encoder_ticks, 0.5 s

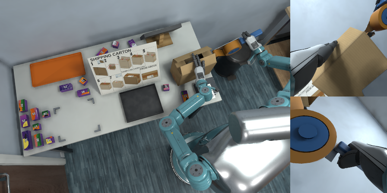R joints 47 82 -91 80 -87 -60 152, 504 -591 985, 86 -33 -38, 49 33 81, 0, tips 15 63 103, 21 39 73, 5 36 68. L joints 61 -5 -87 85 -8 -67 76, 488 -189 953, 44 -21 -87, -79 38 -49, 31, tips 55 -104 74, 27 -145 95, 4 -155 99. Torso joints 346. Base. Camera 218 387 2226, 24 -17 -96, -59 -81 -1
2583,2977,1017,2954,1062,1370,3781,0,15,63,103,21,39,73,5,36,68,2737,1988,1053,3020,1957,1287,2917,31,55,-104,74,27,-145,95,4,-155,99,346,0,0,2048

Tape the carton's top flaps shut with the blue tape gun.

2590,2986,1020,2972,1055,1398,3781,0,20,84,83,19,35,72,5,34,67,2716,1983,1025,2969,1928,1326,2952,19,55,-104,74,28,-144,96,5,-153,102,345,0,0,2048
